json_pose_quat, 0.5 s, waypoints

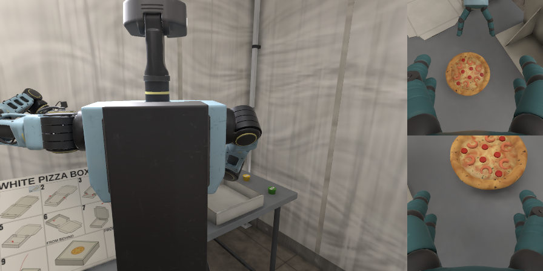R 449 144 121, 9 70 -71, 99 -14 0, 112, tips 19 -66 131, 19 66 131, -19 66 131, -19 -66 131. L 481 354 313, -10 -71 -70, -99 14 0, 112, tips 18 66 131, 19 -66 131, -19 -66 131, -19 66 131. Base. Camera -565 0 548, 96 -18 -23, -18 -98 1
{"right": {"position": [0.449, 0.144, 0.121], "rotation": [0.252, -0.698, -0.606, -0.287], "gripper": 0.112, "thumb": [0.019, -0.066, 0.131], "index": [0.019, 0.066, 0.131], "middle": [-0.019, 0.066, 0.131], "ring": [-0.019, -0.066, 0.131]}, "left": {"position": [0.481, 0.354, 0.313], "rotation": [0.290, 0.604, -0.697, 0.254], "gripper": 0.112, "thumb": [0.018, 0.066, 0.131], "index": [0.019, -0.066, 0.131], "middle": [-0.019, -0.066, 0.131], "ring": [-0.019, 0.066, 0.131]}, "base": [0.000, 0.000, 0.000]}

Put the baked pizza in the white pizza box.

{"right": {"position": [0.448, 0.144, 0.121], "rotation": [0.252, -0.697, -0.606, -0.287], "gripper": 0.111, "index": [0.019, 0.065, 0.131]}, "left": {"position": [0.480, 0.354, 0.313], "rotation": [0.290, 0.604, -0.697, 0.255]}, "base": [0.026, 0.060, -0.059]}
